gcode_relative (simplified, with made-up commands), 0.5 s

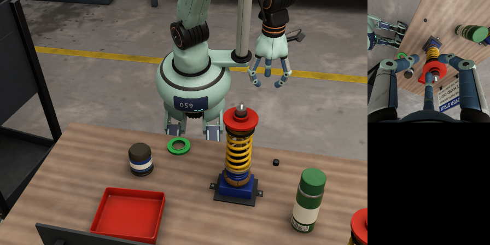R 423 260 414, -1 0 -100, 100 -6 -1, 45, tips 0 -31 146, 26 15 146, -26 15 147. Base. Camera 1410 129 1097, -75 -9 -65, -8 100 -4

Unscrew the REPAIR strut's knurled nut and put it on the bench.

G91 G1 X45.4 Y-52.7 Z12.4 A-0.1 B0.1 C-20.6 S45.6
